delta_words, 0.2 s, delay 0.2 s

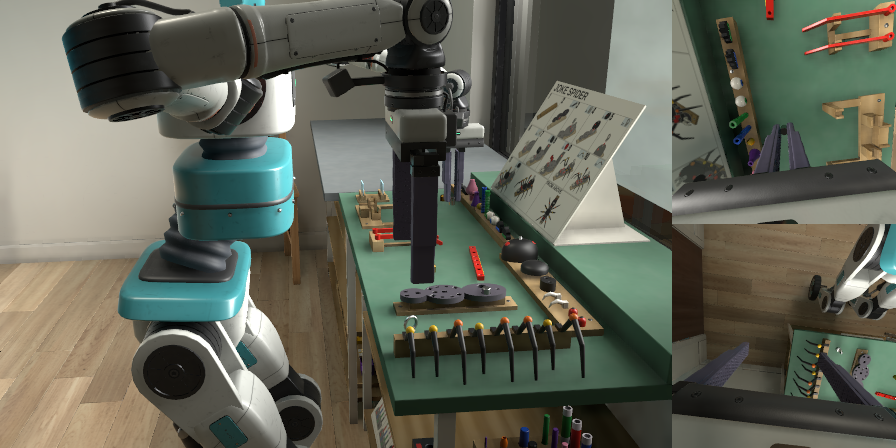R 82 272 728, 0 100 0, -5 0 100, 128. L 264 434 1518, 1 100 0, -100 1 -7, 12. Base. Camera 497, -1 31 95, 100 2 0

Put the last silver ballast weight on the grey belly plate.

R right 0 L left 5 up 13 near 114 tipaway 0 close 12 B500500500
